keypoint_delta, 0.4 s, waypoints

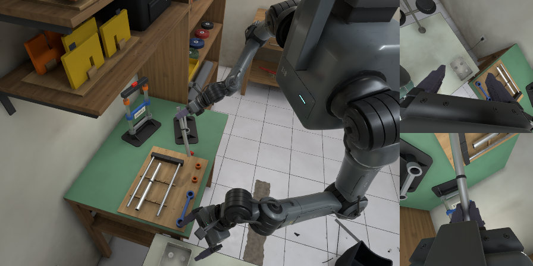R -52 832 901, -74 68 3, -35 -34 -88, 19. L 17 775 300, -53 84 -9, -45 -19 87, 94. Base. Camera 1088, 4 73 69, 100 -5 0

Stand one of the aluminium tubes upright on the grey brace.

R537478562455445466481466494 L500500500 B500500500
